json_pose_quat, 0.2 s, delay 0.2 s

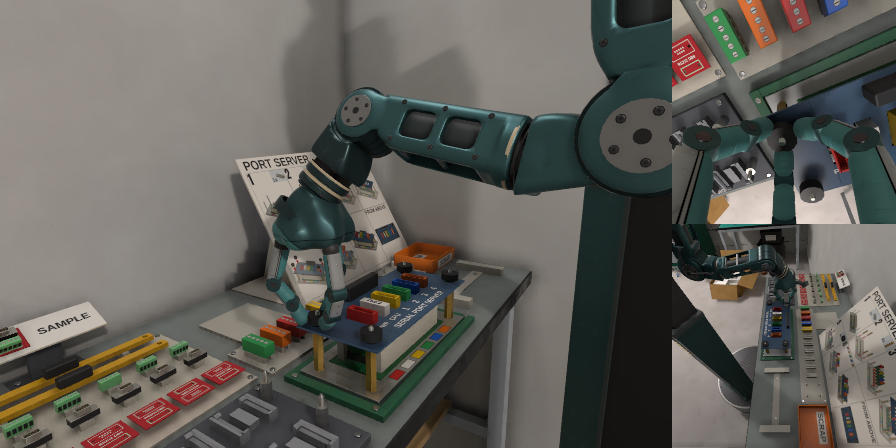R 253 -216 90, -1 1 -100, -93 37 1, 22, tips 0 -20 152, 16 9 151, -16 9 152. Base. Camera 415 270 320, -35 -91 -22, -93 37 -3
{"arm": {"position": [0.253, -0.216, 0.090], "rotation": [0.001, -0.561, 0.828, 0.007], "gripper": 0.022, "thumb": [0.000, -0.020, 0.152], "index": [0.016, 0.009, 0.151], "middle": [-0.016, 0.009, 0.152]}, "base": [0.000, 0.000, 0.000]}

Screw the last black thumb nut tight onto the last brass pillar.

{"arm": {"position": [0.254, -0.216, 0.091], "rotation": [0.001, -0.622, 0.783, 0.002], "gripper": 0.028, "thumb": [0.000, -0.022, 0.152], "index": [0.019, 0.011, 0.151], "middle": [-0.018, 0.011, 0.152]}}
